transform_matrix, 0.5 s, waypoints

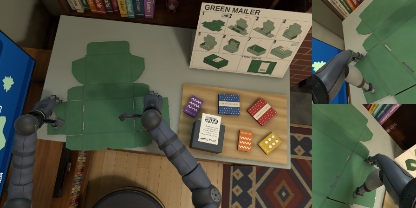R 652 -68 182, -12 -2 -99, 99 11 -12, 96, tips 15 -12 123, 21 106 124, 4 108 125, -13 107 122, -28 104 102. L 588 320 181, -12 -1 -99, -99 -11 12, 96, tips 15 12 123, 21 -106 124, 5 -107 125, -13 -107 122, -28 -104 102. Base. Camera 431 -125 1214, 24 3 -97, 12 -99 0
right matrix: -0.113 0.986 -0.120 0.652 0.994 0.111 -0.016 -0.068 -0.002 -0.121 -0.993 0.182; gripper: 0.096; thumb: 0.015 -0.012 0.123; index: 0.021 0.106 0.124; middle: 0.004 0.108 0.125; ring: -0.013 0.107 0.122; little: -0.028 0.104 0.102
left matrix: 0.112 -0.986 -0.121 0.588 -0.994 -0.111 -0.014 0.320 0.001 0.122 -0.993 0.181; gripper: 0.096; thumb: 0.015 0.012 0.123; index: 0.021 -0.106 0.124; middle: 0.005 -0.107 0.125; ring: -0.013 -0.107 0.122; little: -0.028 -0.104 0.102
base: 0.000 0.000 0.000

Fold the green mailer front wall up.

right matrix: -0.034 0.990 -0.140 0.576 0.999 0.034 -0.001 -0.020 0.004 -0.139 -0.990 0.179; middle: 0.005 0.104 0.126
left matrix: 0.038 -0.990 -0.139 0.556 -0.999 -0.037 -0.007 0.375 0.001 0.139 -0.990 0.179; middle: 0.003 -0.103 0.126
